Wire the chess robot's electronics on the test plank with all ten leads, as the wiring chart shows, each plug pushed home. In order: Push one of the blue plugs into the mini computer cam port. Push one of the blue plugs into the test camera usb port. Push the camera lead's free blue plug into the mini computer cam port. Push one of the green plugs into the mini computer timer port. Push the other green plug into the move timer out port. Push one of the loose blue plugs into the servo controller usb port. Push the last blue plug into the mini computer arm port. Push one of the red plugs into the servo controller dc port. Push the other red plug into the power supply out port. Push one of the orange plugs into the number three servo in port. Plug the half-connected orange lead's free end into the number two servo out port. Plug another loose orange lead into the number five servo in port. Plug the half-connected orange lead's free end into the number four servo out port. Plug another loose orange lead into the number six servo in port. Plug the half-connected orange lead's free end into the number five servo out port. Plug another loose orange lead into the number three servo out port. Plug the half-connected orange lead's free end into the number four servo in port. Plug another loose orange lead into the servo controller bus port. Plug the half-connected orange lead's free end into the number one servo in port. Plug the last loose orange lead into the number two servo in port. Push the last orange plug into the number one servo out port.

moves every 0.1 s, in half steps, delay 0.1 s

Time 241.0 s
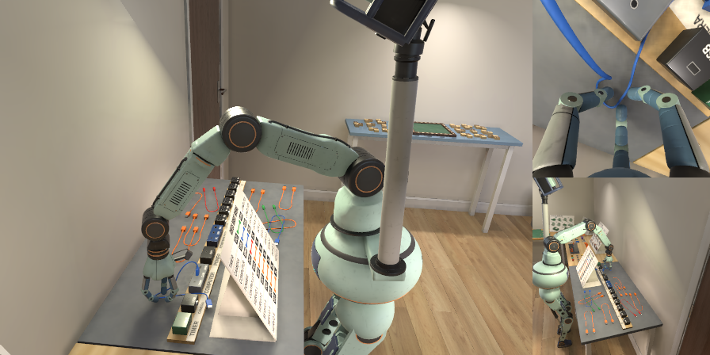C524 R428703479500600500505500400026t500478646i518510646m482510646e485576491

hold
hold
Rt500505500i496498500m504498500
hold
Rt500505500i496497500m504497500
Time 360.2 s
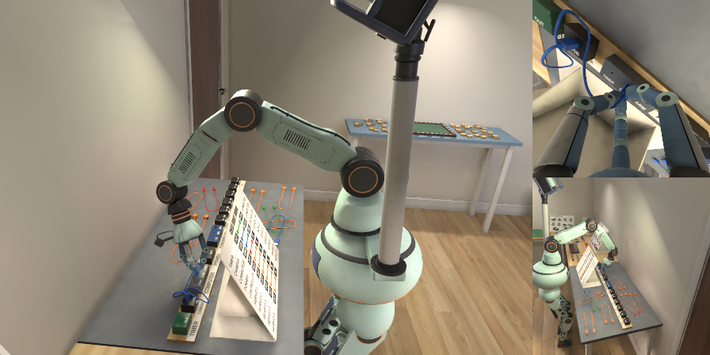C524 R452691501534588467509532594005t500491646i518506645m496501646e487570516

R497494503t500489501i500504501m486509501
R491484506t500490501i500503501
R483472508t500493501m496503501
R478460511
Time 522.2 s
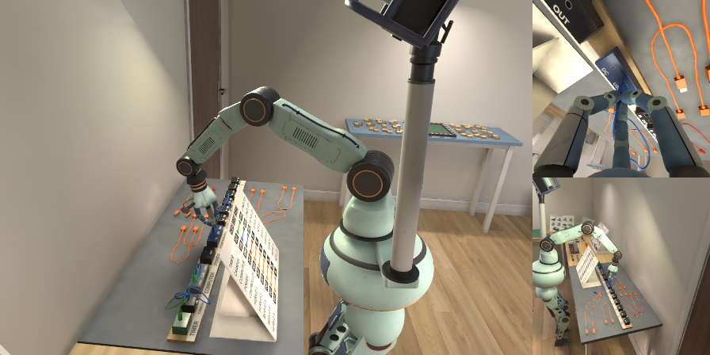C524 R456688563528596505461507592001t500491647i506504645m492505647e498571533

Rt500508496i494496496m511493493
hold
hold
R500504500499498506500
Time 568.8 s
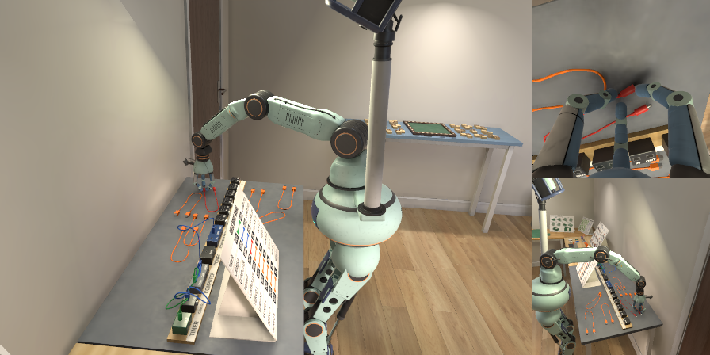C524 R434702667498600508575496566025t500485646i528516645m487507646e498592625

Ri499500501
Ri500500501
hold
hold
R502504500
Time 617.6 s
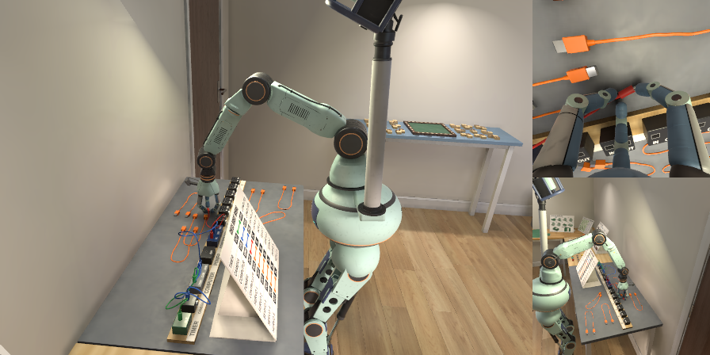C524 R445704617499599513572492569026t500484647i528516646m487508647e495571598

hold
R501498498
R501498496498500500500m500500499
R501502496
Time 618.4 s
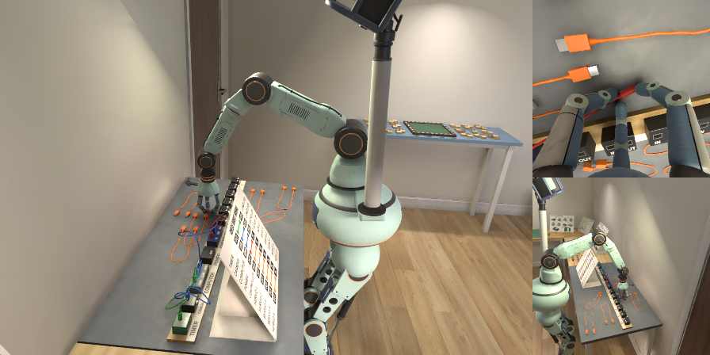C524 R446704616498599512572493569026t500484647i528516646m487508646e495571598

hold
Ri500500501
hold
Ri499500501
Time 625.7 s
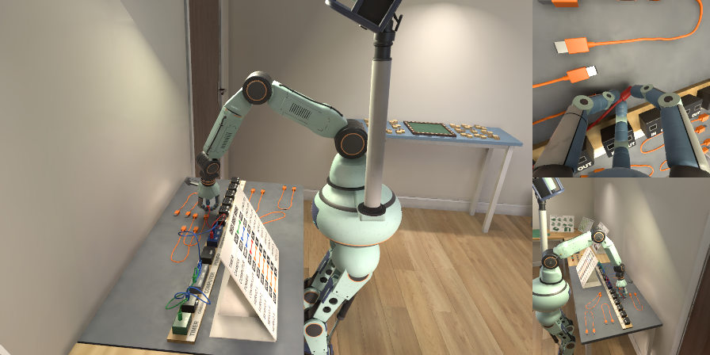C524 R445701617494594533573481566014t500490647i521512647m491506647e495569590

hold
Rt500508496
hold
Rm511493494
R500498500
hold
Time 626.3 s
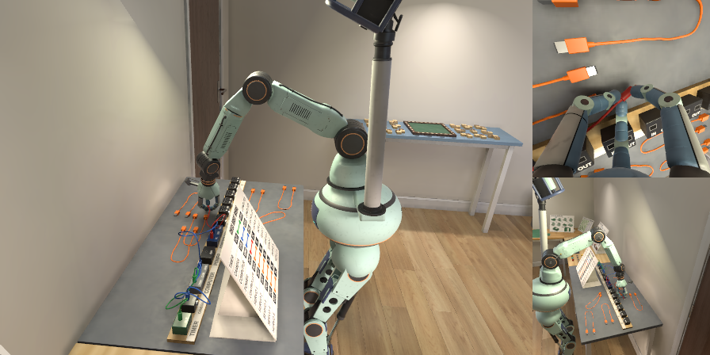C524 R445701617494594533573481566013t500491647i521512647m491506647e495569590

R500498500
R500498500
R500496500
hold
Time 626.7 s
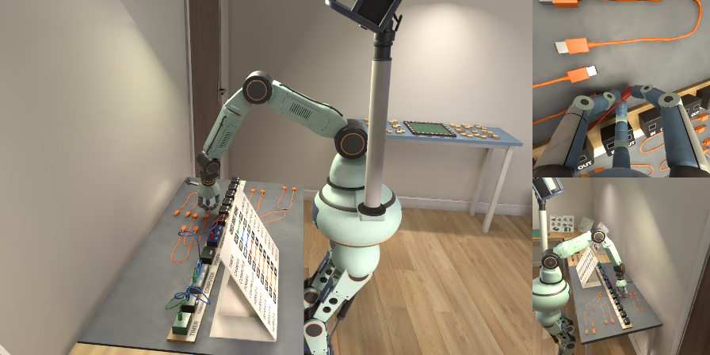C524 R445700617494594533573481566013t500491647i521512647m491506647e496568590

hold
hold
Rt500499500i502501500m500499500
hold
hold
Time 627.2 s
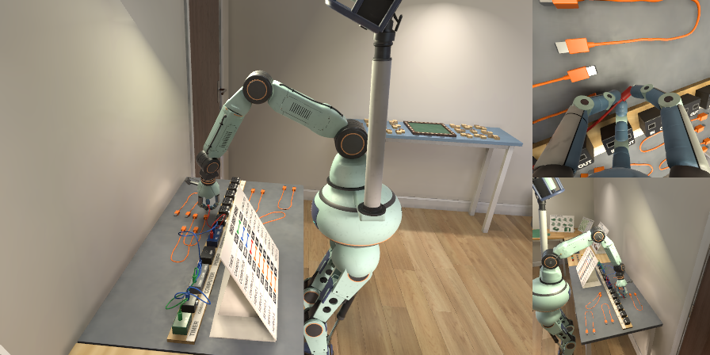C524 R445700617494594533573481566015t500489647i521512647m491506647e496568590

Ri503502500
Rm501499499
hold
hold
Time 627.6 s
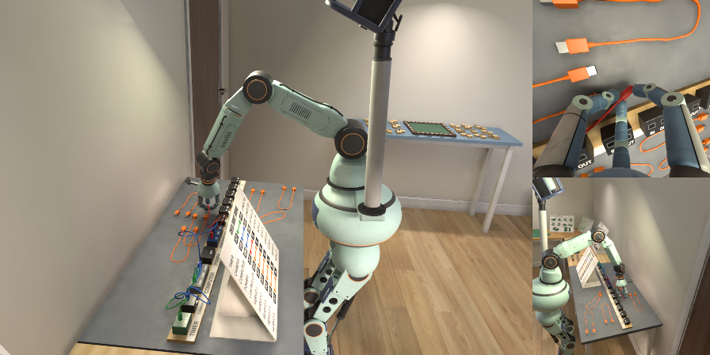C524 R445700617494594533573481566018t500489647i524514647m490506647e496568590

hold
hold
R500498500i499500500
R500496500
hold
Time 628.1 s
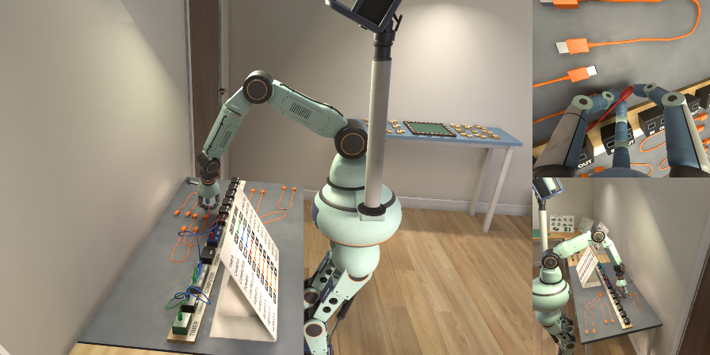C524 R445700617494594533573481566018t500489647i524514647m490506647e496568590

Rt500500499m500499500
Rt500499500
hold
hold
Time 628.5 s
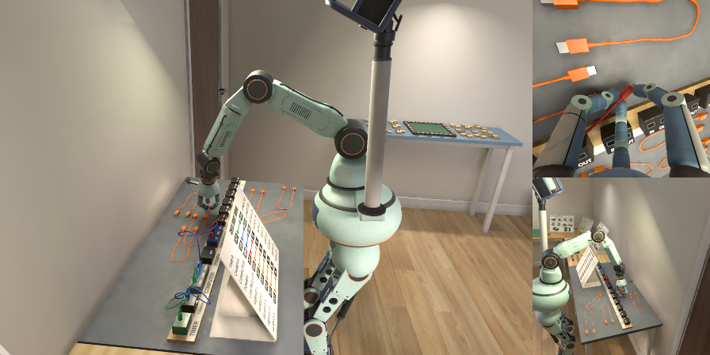C524 R445699617494594533573481566018t500488647i524514647m490506647e496568590

Ri497498500
Ri497498501
hold
Ri497498501
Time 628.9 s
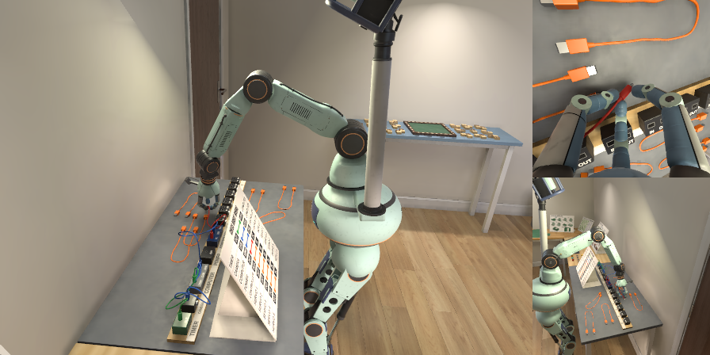C524 R445699617494594533573481566016t500487647i521513648m490505647e496568590

Ri497498500
Ri496498500
Ri496497499
Ri496497499
Ri496497499
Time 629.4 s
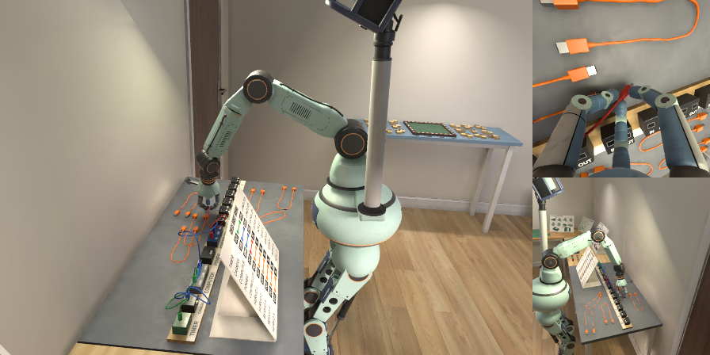C524 R445699617494594533573481566013t500487647i517510648m490505647e496568590

Ri496498499
Ri496498499
hold
hold
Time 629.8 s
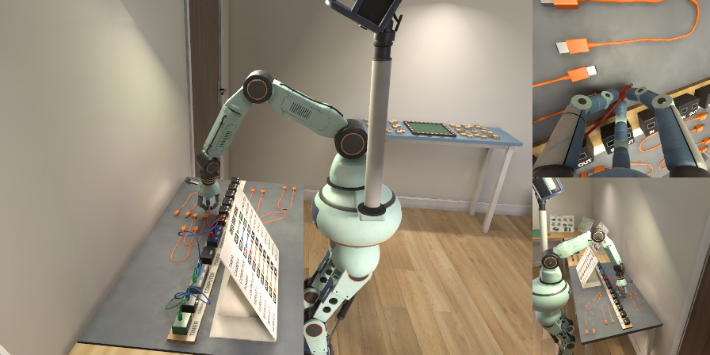C524 R445699617494594533573481566010t500487647i513507647m490505647e496568590

hold
Rt500503499i497498500m502499499
Rt500504498i496498498m506497497
Rt500507496i492496495m510495494
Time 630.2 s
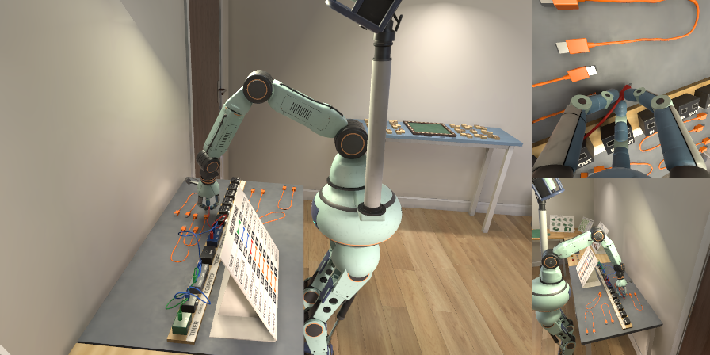C524 R445699617494594533573481566008t500488647i511506647m490505647e496568590

Rt500509496i491495495m512493494
hold
R500498500
R500496500
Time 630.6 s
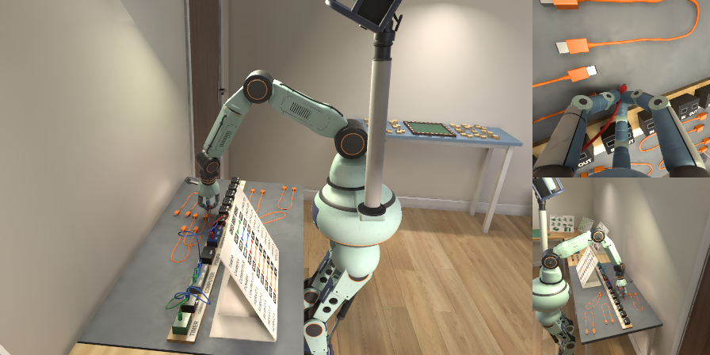C524 R445699617494594533573481566002t500490646i507504644m493505647e496568590

hold
R500498500
Rt500506497i496498498m508494495
Ri497498498m507494495
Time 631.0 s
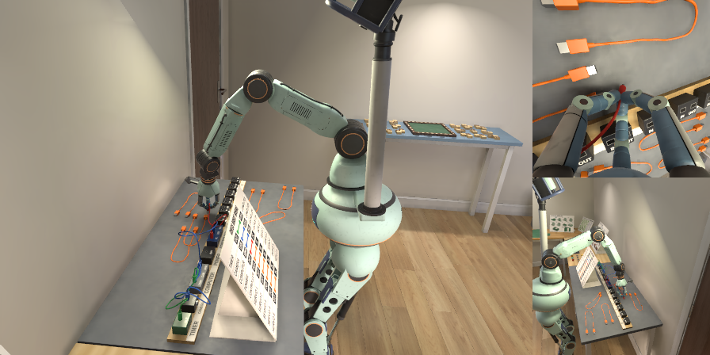C524 R445699617494594533573481566001t500490646i506504644m493506647e496567590

Rt500505498i498498499m507495496
R500496500i498499499m506495496
R499478496496498499500
R498456490489496498500
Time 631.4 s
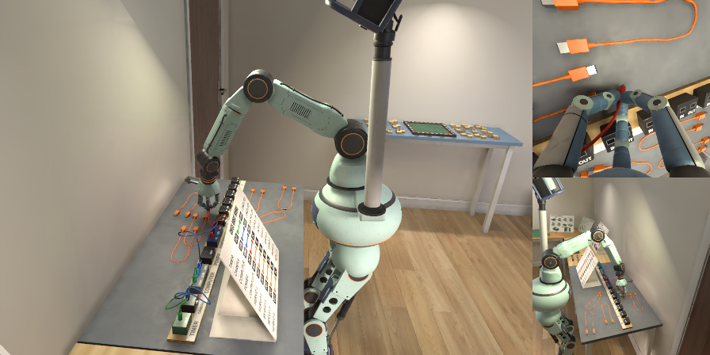C524 R445698616494594533572481566002t500490647i506504644m493506647e497566590

R496438484485492497500t500504498i499499500m505495497
R499428478485488495500i500499500m504496497
R501428467486480493500t500503499i501500501m503496498
R503430458488474491500
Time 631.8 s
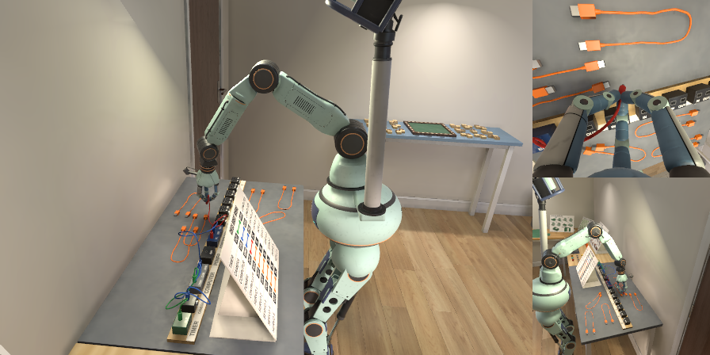C524 R445684612494597523567487573002t500490647i507504645m493506647e504555590

R506434455488472491500m503497498
R506434454488470491500t500503499i501501501
R506438447486468491500m502497499
R507444443486470491500t500502499i501501501
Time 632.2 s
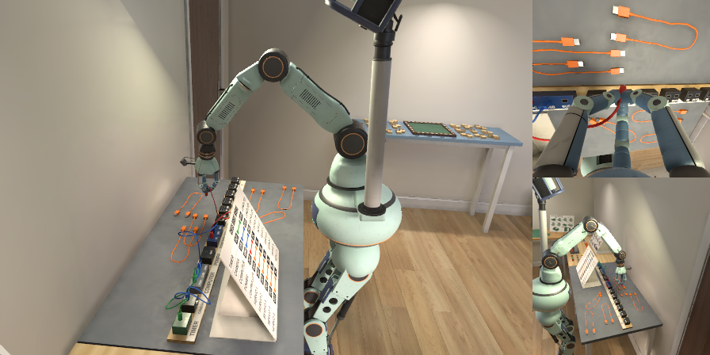C524 R446670601496599513548490587003t500490647i507504645m493506647e511546587

R509450440490468492500
R507454435492466494500
R510462430494466493500
R510468428494464493500
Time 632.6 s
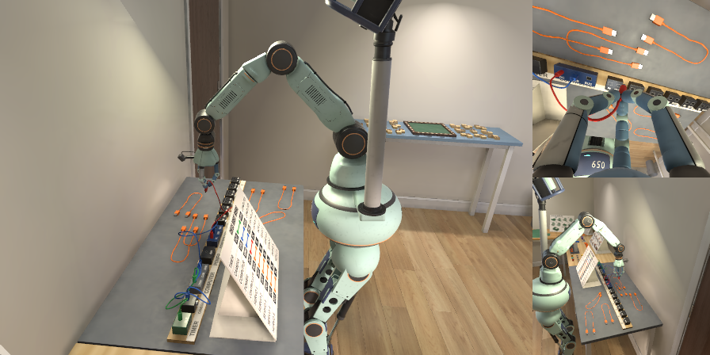C524 R448659588499600506524495597004t500489647i508505646m493506647e516541582

R510472426494464493500
R511476424494464493500
R511478422492464494500
R509480422492464494500
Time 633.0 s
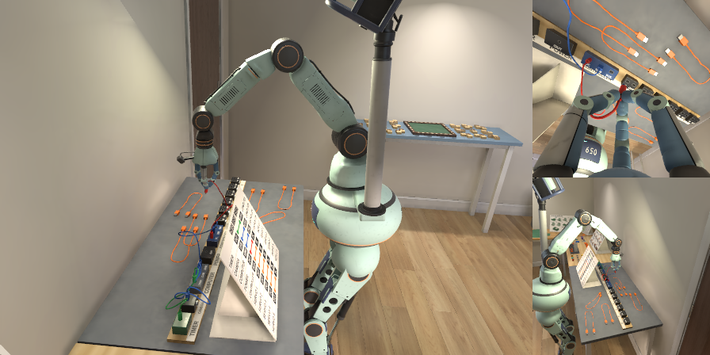C524 R451653571503600502497498600004t500489647i508505646m493506647e518539576

R507486422494468493500
R504492421498474492500
R502496419500478492500
R501504418502480491500i501500500
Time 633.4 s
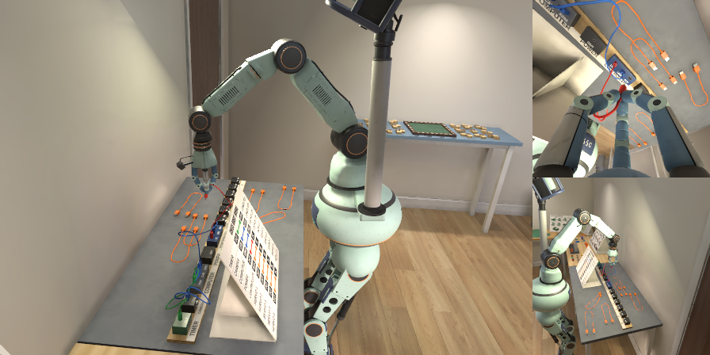C524 R452650554508600501474501597004t500489647i508505646m493506647e517541569

R500514422502480491500
R501528426504480489500
R501546440504482489500
R500564457502482489500
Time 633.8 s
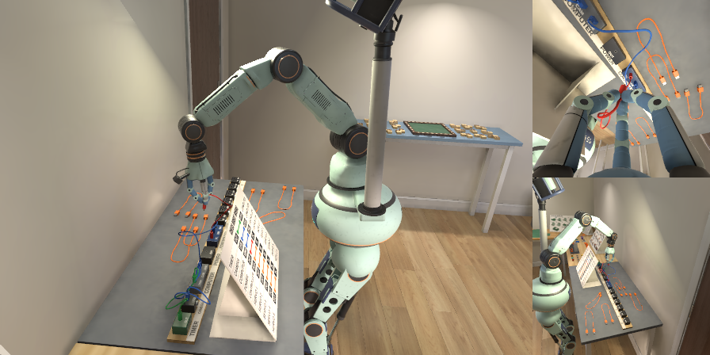C524 R453655537515599506460501592004t500489647i508504646m493506647e511549559

R500576473500482490500
R499578486500484492500
R501580494501488494500
R501580496
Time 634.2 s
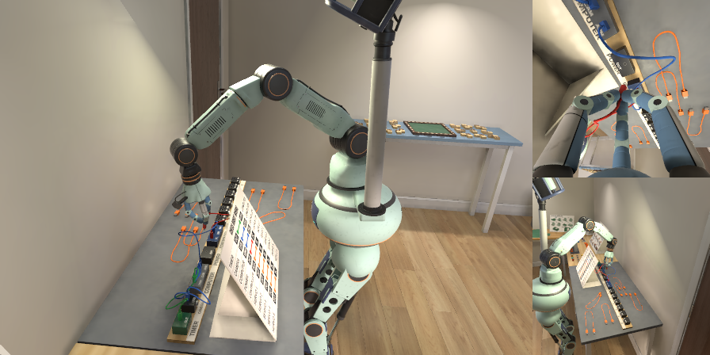C524 R453671532521597509449503586004t500489647i508504646m493506647e504562554

R501566498
R500548500
R500524500
R500508500
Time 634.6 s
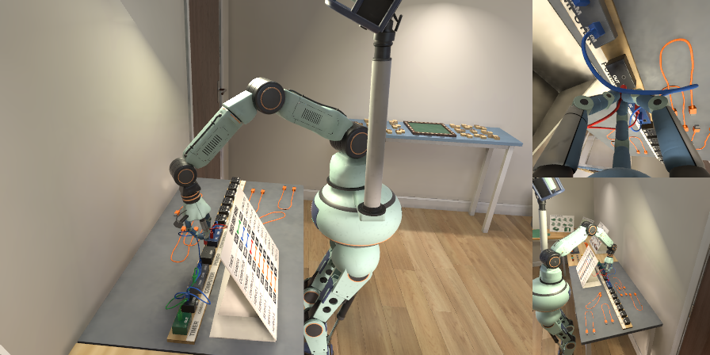C524 R453684531522597509448503585004t500489647i508504646m493506647e501568552

hold
hold
hold
hold
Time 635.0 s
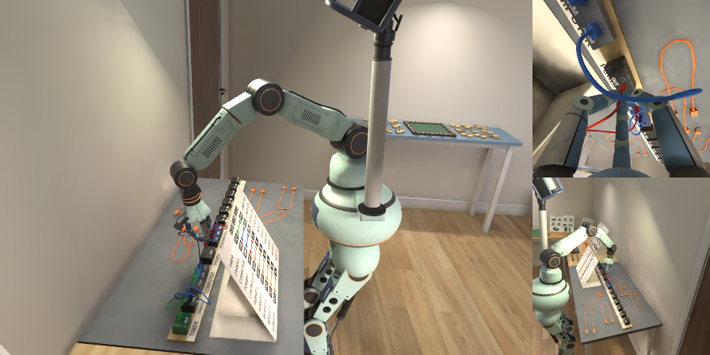C524 R453684531522597509448503585004t500489647i508504646m493506647e501568552

hold
hold
hold
hold
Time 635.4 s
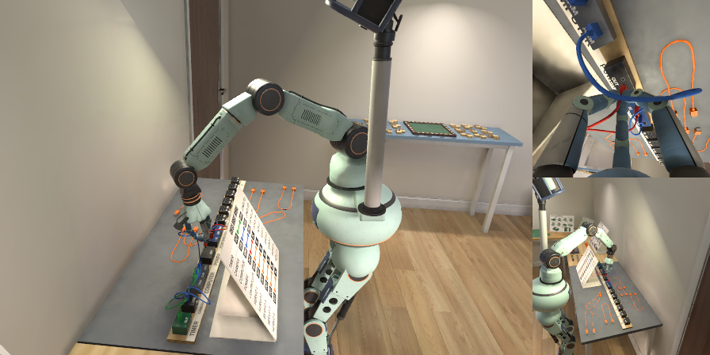C524 R453684531522597509448503585004t500489647i508504646m493506647e501568552

R503506497
R505510495
R503510495
R501508498
